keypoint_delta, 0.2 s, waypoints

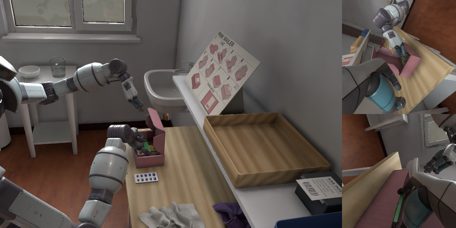R -54 921 1199, 69 70 18, -25 0 97, 54, tips 20 8 153, 21 108 154, 9 56 78. L -102 829 1431, 55 82 15, -26 0 97, 10, tips 22 -37 153, 24 -79 155, 9 -55 93. Base. Camera 1746, 4 51 86, 100 -8 0

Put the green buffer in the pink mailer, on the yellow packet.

R500500500501500496499500504t500499500i500501500m500500500 L500500500501500495499500504t500500500m500501499 B500500500
